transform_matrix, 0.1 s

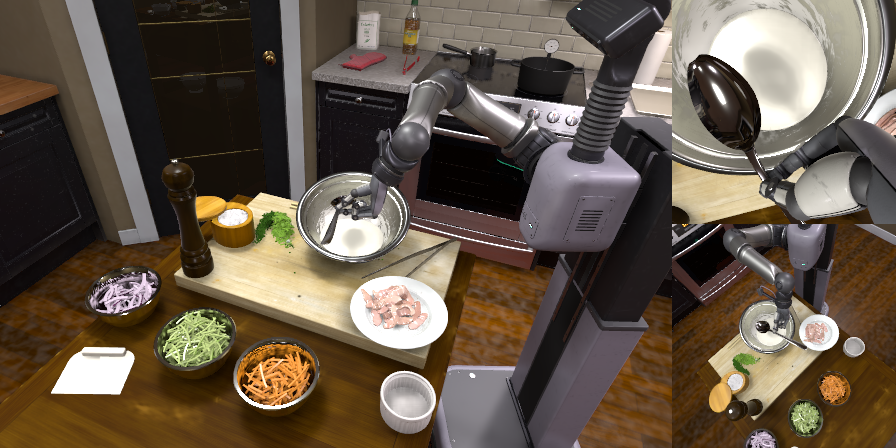R 552 68 1098, 92 -1 -38, -38 11 -92, 0, tips 13 36 104, 14 44 105, 5 37 53, -8 36 47. Camera 555 830 1613, 1 -81 -59, -100 -2 1
matrix: -0.054 -0.376 0.925 0.552 -0.994 0.108 -0.014 0.068 -0.095 -0.920 -0.380 1.098; gripper: 0.000; thumb: 0.013 0.036 0.104; index: 0.014 0.044 0.105; middle: 0.005 0.037 0.053; ring: -0.008 0.036 0.047

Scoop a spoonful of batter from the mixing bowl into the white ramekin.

matrix: -0.046 -0.386 0.921 0.552 -0.994 0.105 -0.006 0.069 -0.095 -0.916 -0.389 1.092; thumb: 0.016 0.059 0.092; index: 0.020 0.017 0.089; ring: -0.008 0.035 0.047
